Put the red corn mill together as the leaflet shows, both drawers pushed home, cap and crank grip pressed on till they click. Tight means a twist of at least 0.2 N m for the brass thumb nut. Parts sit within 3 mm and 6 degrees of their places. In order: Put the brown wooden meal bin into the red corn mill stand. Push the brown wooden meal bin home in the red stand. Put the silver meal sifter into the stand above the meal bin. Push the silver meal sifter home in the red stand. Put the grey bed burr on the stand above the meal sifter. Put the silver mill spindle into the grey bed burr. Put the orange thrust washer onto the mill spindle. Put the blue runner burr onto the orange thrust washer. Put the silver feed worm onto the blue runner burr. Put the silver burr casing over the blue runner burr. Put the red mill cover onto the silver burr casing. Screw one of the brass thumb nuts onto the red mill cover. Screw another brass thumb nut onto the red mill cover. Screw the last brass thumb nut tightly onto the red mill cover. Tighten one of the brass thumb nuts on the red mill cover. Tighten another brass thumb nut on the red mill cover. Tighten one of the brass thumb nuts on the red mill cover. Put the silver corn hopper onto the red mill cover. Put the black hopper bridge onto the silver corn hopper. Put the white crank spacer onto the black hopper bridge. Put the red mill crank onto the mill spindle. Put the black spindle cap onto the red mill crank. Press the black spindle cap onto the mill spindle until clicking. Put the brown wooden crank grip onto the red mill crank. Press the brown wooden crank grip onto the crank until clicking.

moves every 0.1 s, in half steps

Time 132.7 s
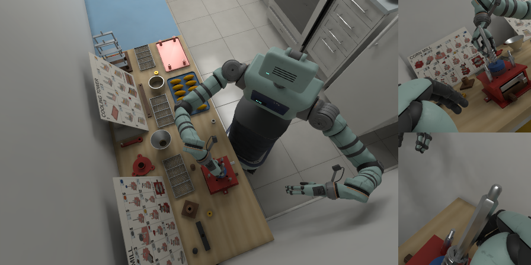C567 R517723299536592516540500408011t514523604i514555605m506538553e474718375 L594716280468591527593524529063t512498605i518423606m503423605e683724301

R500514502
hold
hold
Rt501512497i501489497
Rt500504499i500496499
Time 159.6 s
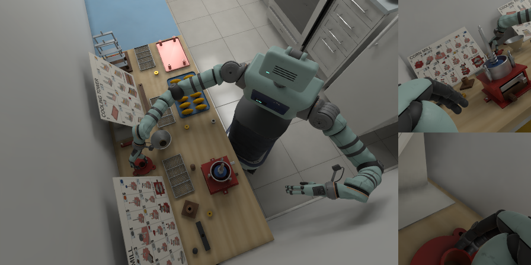C567 R417755311523591466418500442032t513511604i518554605m504556605e462723404 L594716280468591527593524529063t512498605i518423606m503423605e683724301

Rt502528494
Ri499484494
hold
R502496502
R502488502
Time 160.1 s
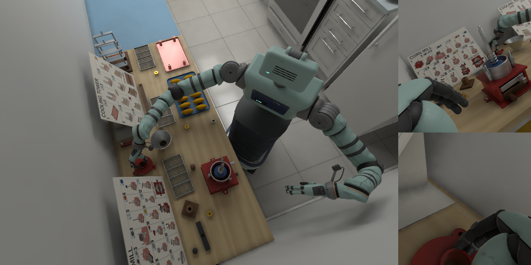C567 R417755311524591467418500442031t513511605i519554605m504555605e462723404 L594716280468591527593524529063t512498605i518423606m503423605e683724301

R504476502500498500500t502525495i498486495m500491497
R508464503500496500500t502522496i498488496m500492497
R521454506500490500500t502525495i499487495
R539444510500482500500t502527494i499485495m500491497
